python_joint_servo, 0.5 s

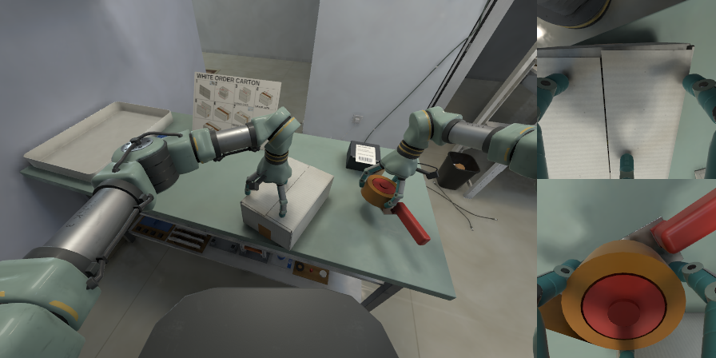R joints 93 46 -113 67 -95 87 48, 560 -367 106, -8 16 -98, -53 83 18, 98, tips 0 -60 147, 48 28 147, -49 29 147. L joints 80 7 -84 78 -142 118 115, 526 -12 130, 1 7 -100, 11 99 7, 131, tips 0 73 147, 64 -37 146, -64 -36 146. Torso joints 398. Base. Head 0 46. Camera 106 -3 634, 69 0 -72, 0 -100 0
right.servo_j([1.619, 0.802, -1.970, 1.166, -1.652, 1.521, 0.834])
right.gripper.move(0.098)
right.move_thumb(0.000, -0.060, 0.147)
right.move_index(0.048, 0.028, 0.147)
right.move_middle(-0.049, 0.029, 0.147)
left.servo_j([1.395, 0.114, -1.468, 1.370, -2.486, 2.058, 2.003])
left.gripper.move(0.131)
left.move_thumb(0.000, 0.073, 0.147)
left.move_index(0.064, -0.037, 0.146)
left.move_middle(-0.064, -0.036, 0.146)
torso.move(0.398)
base.move(0.000, 0.000, 0.000)
head.move(-0.001, 0.800)

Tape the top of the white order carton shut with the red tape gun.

right.servo_j([1.594, 0.709, -1.826, 0.838, -1.326, 1.830, 0.936])
right.gripper.move(0.084)
right.move_thumb(0.000, -0.022, 0.140)
right.move_index(0.001, 0.001, 0.130)
right.move_middle(-0.001, 0.001, 0.129)
left.servo_j([1.390, 0.106, -1.488, 1.360, -2.497, 2.060, 2.007])
left.gripper.move(0.116)
left.move_index(0.060, -0.036, 0.148)
left.move_middle(-0.058, -0.033, 0.148)
head.move(0.002, 0.800)
